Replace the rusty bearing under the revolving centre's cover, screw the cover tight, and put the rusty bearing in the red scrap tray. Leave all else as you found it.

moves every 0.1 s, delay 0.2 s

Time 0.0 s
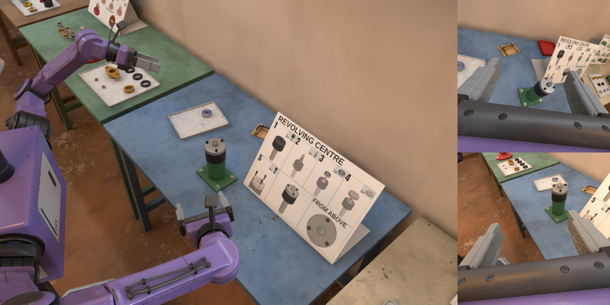C545 R480688392475534591596493528094e425643300 L438675522592539507522465409094e321704523

hold
B500500503
B500500511
B500500523
L499500501 B500500535
R499500502 B500500546
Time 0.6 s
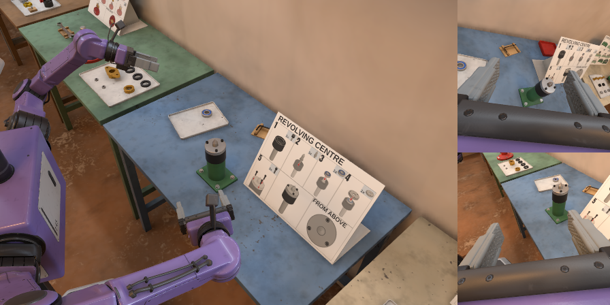C545 R480688394474534591595493530094e426643300 L436675524592539509524465409094e320704522

B500500556
L499500501 B500500565
R500500501 B500500572
L498500500 B500500578
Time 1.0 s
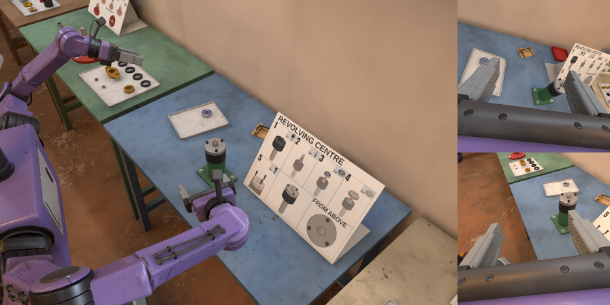C545 R478689411462534586590493542094e437643310 L418675534590539521536465413094e306704518

B500500583
R499499501 B500500587
L499500500 B500500588
B500500587
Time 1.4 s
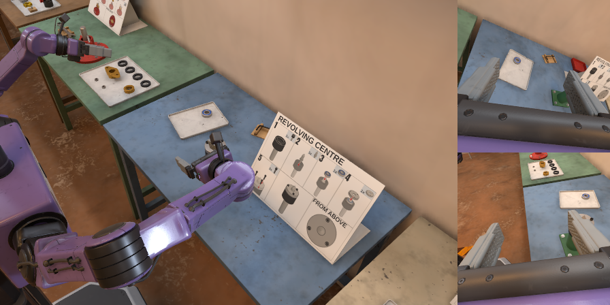C545 R472689439445534576579493561094e452643330 L386675546583539540553465423094e281704506

B500500585
B500500581
B500500576
B500500569
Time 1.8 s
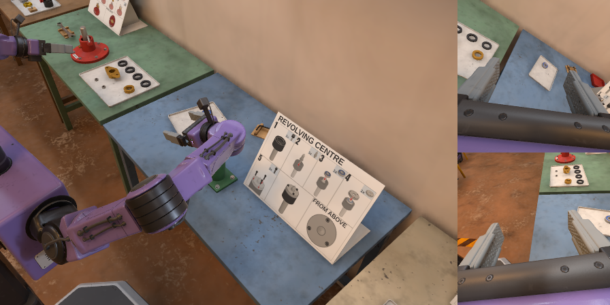C545 R457688466428534561563493578094e464643356 L349675550571539558570465438094e256704486

R501500499 B500500561
L501499500 B500500551
B500500540
R501500499 L502499500 B500500529
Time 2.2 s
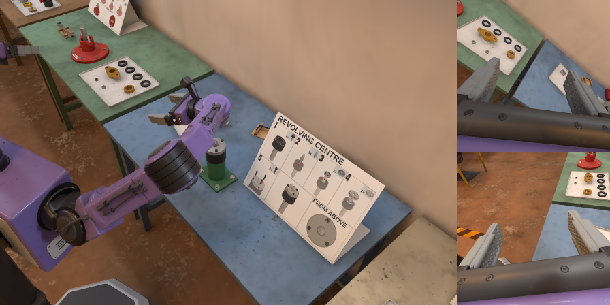C545 R442688485418534547547493588094e470643379 L320675547559539570580465452094e240704466

L502500500 B500500517
R502500499 L502500500 B502500507
R502500499 L502500500 B510500501
B523500499
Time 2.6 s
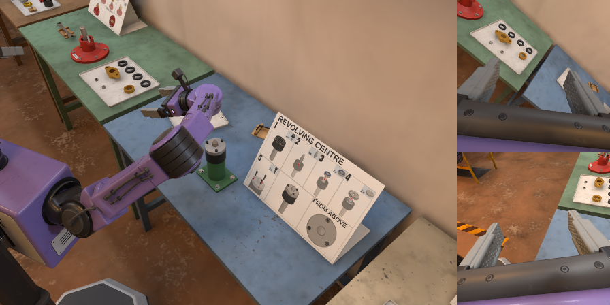C545 R435688491415534541541493591094e470643390 L309675545554539574584465458094e234704456

B537500499
B550500500
B559500500
B566500500
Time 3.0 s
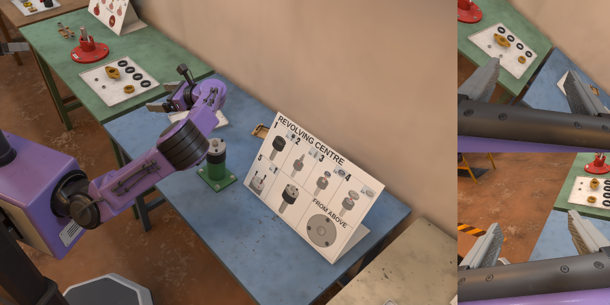C545 R440688499415534541541493591094e474643397 L314674553554539575584465458094e237704463

B568500500
B568500500
B564500500
B557500500
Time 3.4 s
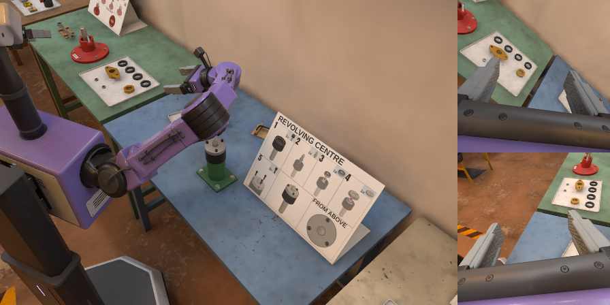C545 R451688523415534541541493591094e484643419 L325675577554539574584465458094e247704485

B546500500
B533500500
B519500500
B507500498
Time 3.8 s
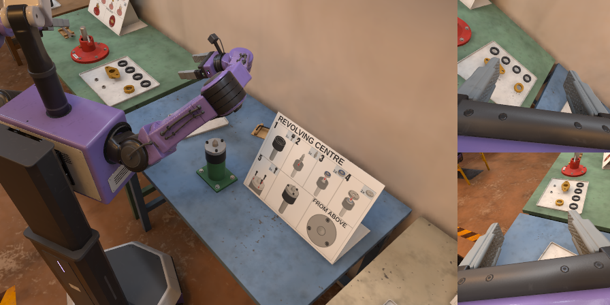C545 R460689544415534540541494591094e494643440 L334675598554540574584465458094e257704506

B500500490
B499500479
L501500499 B499500466
R502501500 B500500456
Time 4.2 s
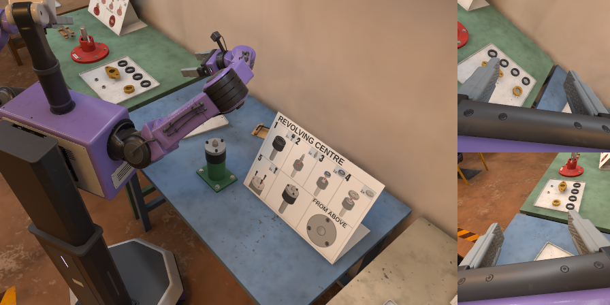C545 R462688544416534542542493591094e496643444 L337675600555539574583465457094e259704512

L503501501 B500500446
R501500498 L502499500 B500500437
B500500429
B500500422
